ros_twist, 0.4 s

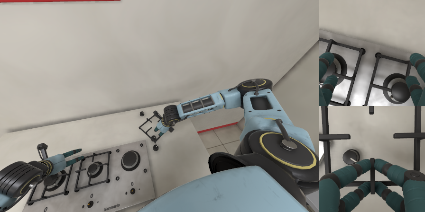R 406 -209 86, 27 9 -96, 30 -95 0, 0, tips 19 -7 130, 19 8 131, -19 9 130, -19 -6 130. L 459 269 135, 50 0 -87, 0 -100 0, 102, tips 19 59 131, 19 -59 131, -19 -59 131, -19 59 131. Base. Camera 123 -39 670, 59 -33 -74, -48 -87 0

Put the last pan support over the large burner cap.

right_twist: {linear: {x: -0.053, y: 0.142, z: 0.030}, angular: {x: 0.01, y: 0.01, z: 0.84}}
right_gripper: {position: 0.001}
right_thumb: {thumb_x: 0.000, thumb_y: 0.000, thumb_z: 0.000}
right_index: {index_x: 0.000, index_y: 0.000, index_z: 0.000}
right_middle: {middle_x: 0.000, middle_y: 0.000, middle_z: 0.000}
right_ring: {ring_x: 0.000, ring_y: 0.000, ring_z: 0.000}
left_twist: {linear: {x: 0.000, y: 0.000, z: 0.000}, angular: {x: 0.00, y: 0.00, z: 0.00}}
left_gripper: {position: 0.102}
left_thumb: {thumb_x: 0.000, thumb_y: 0.000, thumb_z: 0.000}
left_index: {index_x: 0.000, index_y: 0.000, index_z: 0.000}
left_middle: {middle_x: 0.000, middle_y: 0.000, middle_z: 0.000}
left_ring: {ring_x: 0.000, ring_y: 0.000, ring_z: 0.000}
cmd_vel: {linear: {x: 0.000, y: 0.000}, angular: {z: 0.000}}
